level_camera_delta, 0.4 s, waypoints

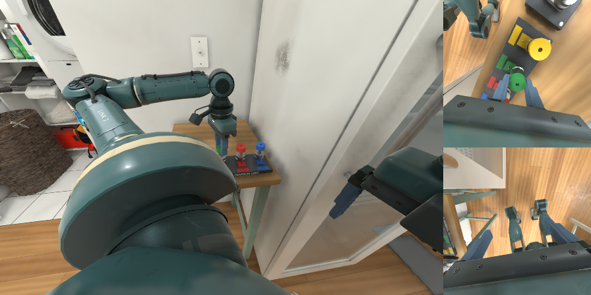R 205 212 72, 0 100 0, 43 0 -90, 110. L -1 298 402, 0 100 0, -42 0 91, 32. Base. Head 65 36. Camera 379, 0 59 81, 100 0 0

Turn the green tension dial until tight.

R500500500 L499500499500507500510 B500500500 E500500
